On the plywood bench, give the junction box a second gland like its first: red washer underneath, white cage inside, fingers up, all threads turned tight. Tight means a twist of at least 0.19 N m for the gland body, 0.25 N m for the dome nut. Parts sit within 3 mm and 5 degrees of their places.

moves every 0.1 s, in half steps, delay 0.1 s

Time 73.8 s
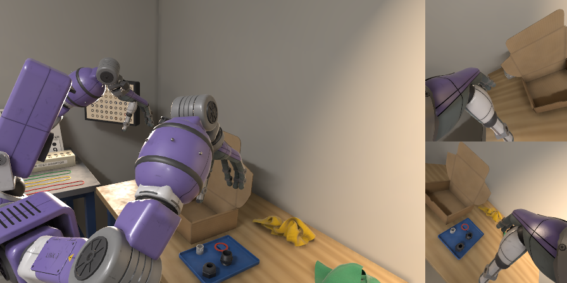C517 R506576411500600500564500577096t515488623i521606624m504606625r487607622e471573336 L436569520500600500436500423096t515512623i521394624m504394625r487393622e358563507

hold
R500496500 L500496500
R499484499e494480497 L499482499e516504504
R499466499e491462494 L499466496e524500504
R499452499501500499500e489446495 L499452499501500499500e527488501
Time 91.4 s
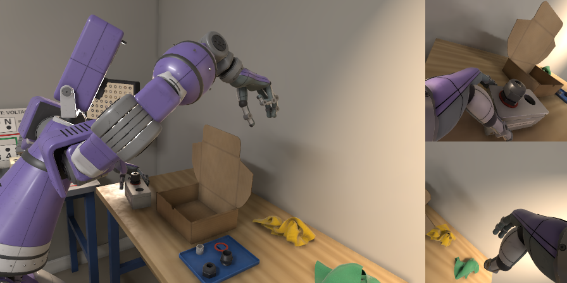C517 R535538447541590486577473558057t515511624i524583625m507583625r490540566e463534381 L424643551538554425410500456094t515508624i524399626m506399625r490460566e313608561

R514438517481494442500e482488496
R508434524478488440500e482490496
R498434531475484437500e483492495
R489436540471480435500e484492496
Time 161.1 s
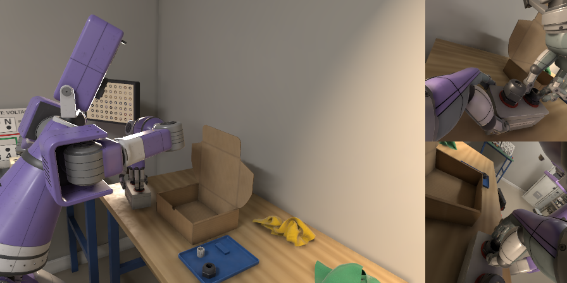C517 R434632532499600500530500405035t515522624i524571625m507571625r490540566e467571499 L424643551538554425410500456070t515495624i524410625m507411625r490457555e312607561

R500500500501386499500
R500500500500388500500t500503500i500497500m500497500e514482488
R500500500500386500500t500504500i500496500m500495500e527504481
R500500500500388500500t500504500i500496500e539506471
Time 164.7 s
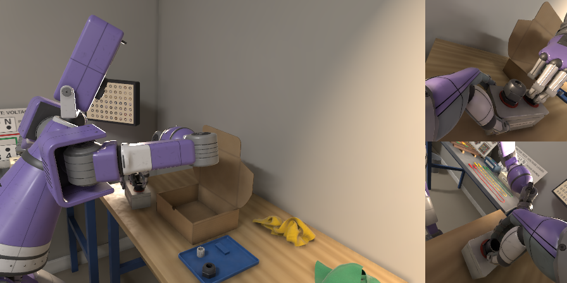C517 R434632532500600500413500550029t515525624i524568625m506568625r490543556e496569461 L424643551537554425410500456070t515496625i524410625m506410625r490457555e312607561

R500500500500488500500t500498500i500502500m500502500r500500501
R500500500499448499500r500499505
R500500500499410499500i500501500
R499500501500392500500r500499505
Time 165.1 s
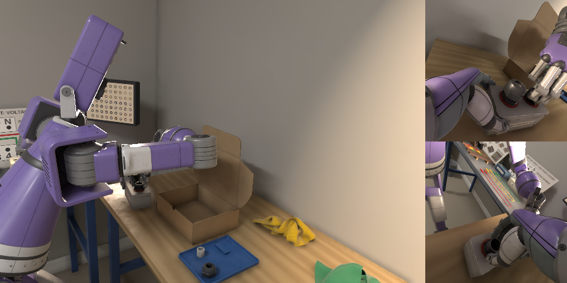C517 R434632531500600500404500528033t515522624i524570625m506571625r490542559e495571463 L424643551537554425410500456070t515496625i524410625m506410625r490457555e313607561

R499500501500386500500r500499505 L500500500
R499500501500386500500r500499505
R500500500500384500500r500499503
R500500500500384500500
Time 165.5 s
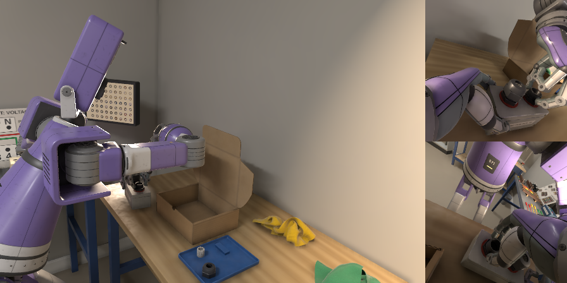C517 R434632532500600500413500451034t515522624i524571625m506571625r490541565e486577480 L424643551537554425410500456070t515496625i524410625m506410625r490457555e312607561

R500500500499384499500
R500500500500384497500
R500500500500384497500
R500500500500386497500e454474536
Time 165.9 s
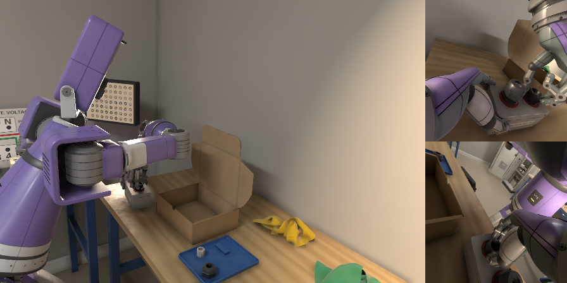C517 R434632532499600500477500403034t515522624i524571625m506571625r490540566e473576494 L424643551537554425410500456070t515496625i524410625m506410625r490457555e312607561

R500500500500394497500
R500498500501434499500
R500500500
hold
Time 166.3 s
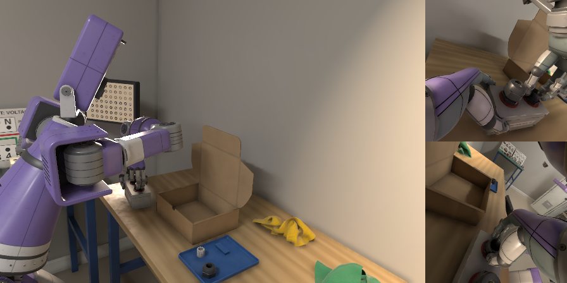C517 R434632531500600500536500407034t515522624i524571625m506571625r490540566e467572499 L424643551537554425410500456070t516496625i524410625m506410625r490457555e313607561

Rt500503500i500497500m500497500
Rt500505500i500495500m500495500
Rm500495500
Rt500499500i500495500m500495500
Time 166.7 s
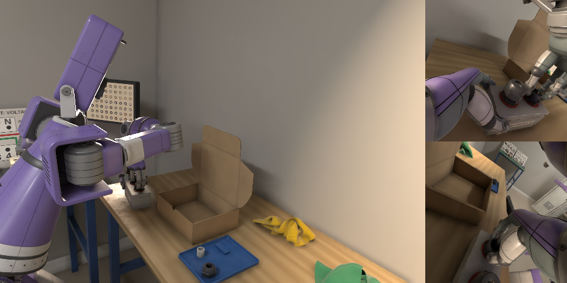C517 R434632532500600500536500407028t515525624i524567625m506568625r490540566e467572499 L424643551537554425410500456070t516496625i524410625m506410625r490457555e313607561

Rt500507498i499497499m500496498
Rt502522494i498490497m499490496r500500498
Rt503535487i497485495m499485493r500500497
Rt504536485i498483494m499483492r500500497
R500500500499508499500t504536485i498481494m500482492r500500497
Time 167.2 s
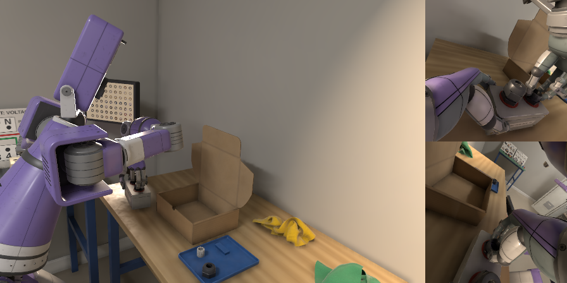C517 R434632532500600500536500407023t516528624i524566625m506566625r490540563e467572499 L424643551537554425410500456070t516496625i524410625m506410625r490457555e313607561

R500500500500542500500r500500497
R500500500500576500500
R500500500500592500500i496483494r500501497
R500500500500588500500
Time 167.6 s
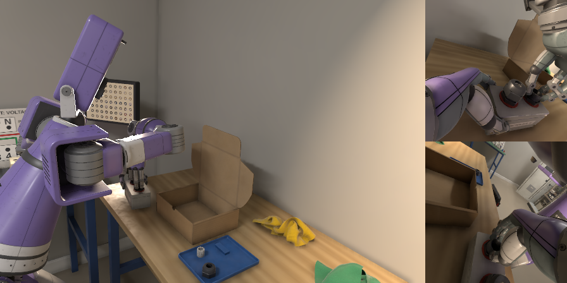C517 R434632532500600500501500400022t509528624i526563625m508567625r490541560e468573498 L424643551537554425410500456070t515496625i524410625m506410625r490457555e313607561

R499500501500554500500t514535485m497479491r500501497
Rt519535485i496487495m497478490r500501498
Rt522535485m497477490
R499500501501500501500
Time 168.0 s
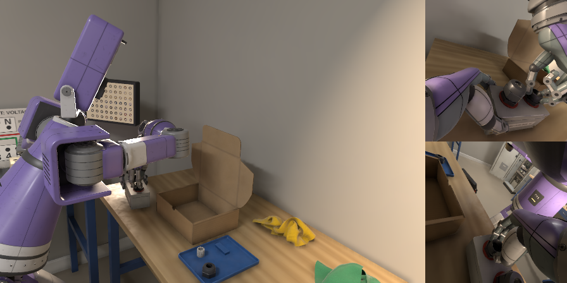C517 R434632531501600499469500405019t503530622i525561625m507568626r490542556e473575495 L424643552536554424410500457070t514495625i524410625m507410625r490457555e313607561

Rt516525492i497490497m499484494 Lt506469496i498515500
Rt505507499i499497499m501495499
Rt500499500i500501500m501501500
Rt500499500m500501500
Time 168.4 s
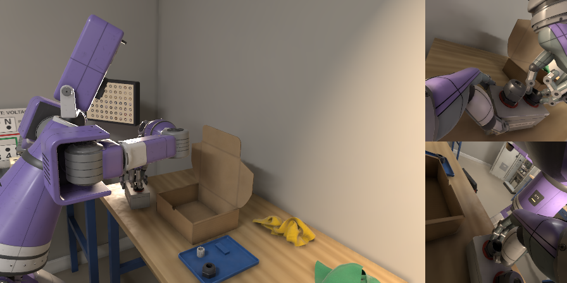C517 R434632531500600499469500405021t503529622i526562625m507568626r490542556e473576494 L424643552536554424410500457070t515495624i524410626m506410625r490457555e313607561

Rt501498500i500502500m500501500
Rt501498500i500502500m500502500
Rt503493500i500506499m500506499r500499502
Rt507491501i500510500m500507499r500499505
Rt509494501i498509500m499504499r500499505
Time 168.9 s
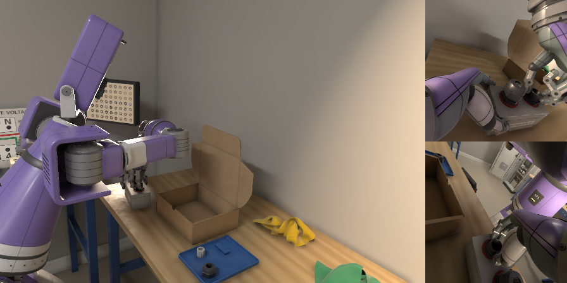C517 R434632532500600500469500405029t504525622i526567625m507572626r490542557e473576494 L424643551537554425410501456070t516495624i524410626m506410625r490457555e313607561

Rt507497502i498505501m499499500r500499506
R500498500t505499501i498501500r500499505
R500490500i499499500
R500482500 Lt502469497
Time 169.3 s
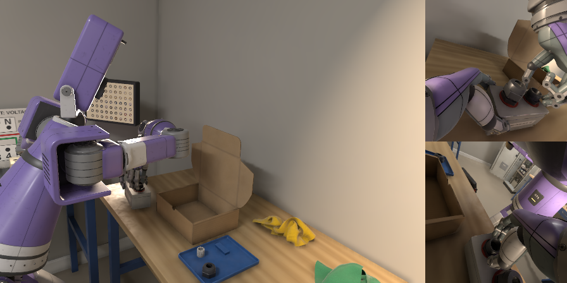C517 R434632532500600500469500405041t513519624i524575625m506575625r490540564e473575494 L424643551537554425410501456070t516495624i524410626m506410625r490457555e312607561

R500472500
R504466496500502500500t501500500
R518462478500510500500
R535466458500518500500e547462451
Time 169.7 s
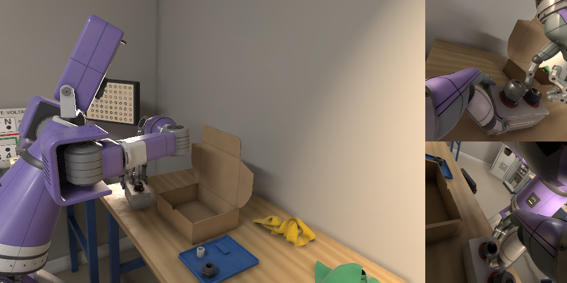C517 R434626531500600500469500405040t514519624i524574625m506574625r490540566e473573494 L424643551537554425410501456070t515496624i524410626m506410625r490457555e312607561

R554476438500526500500e562458430
R565486424500532500500t500503500i500498500m500497500e571472410
R568494418499534501500t500504499i500499500m500498499e570492395
R569496417499536501500t501517497i499493499m500492498r500500498e562496390
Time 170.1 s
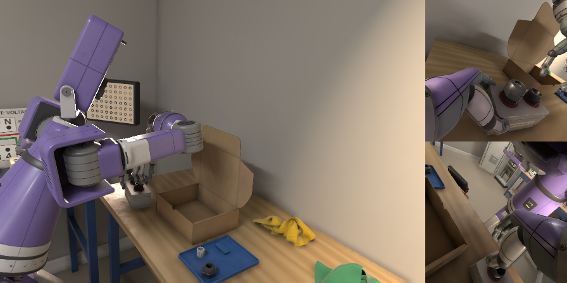C517 R444621520500600501453501412039t515520624i524574625m506574625r490540566e486566480 L424643551537554425410501456070t515496624i524410626m506411625r490457555e312607561

R568498418499536501500t500501500i500499500m501500500r500500501
R571500415500536500500t501510498i500494499m500494499r500500499
R569502417499534499500t499494502i501500501m500501501r500500501
R568504418497534500500t500505500i500498500m500497500r500500499
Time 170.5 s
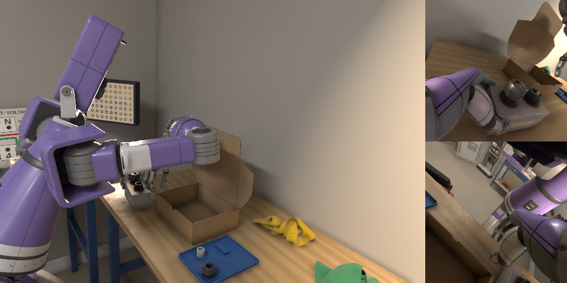C517 R458621502500600501432501427026t515528623i523569625m507569624r490540565e497566456 L424643551537554425410501456070t515496624i524410626m506411625r490457555e312607561

R569506417499536501500t499494501i500502501m500502501r500500501
R569508417500536500500
R572510417499536499500e492502387
R571512418497534500500
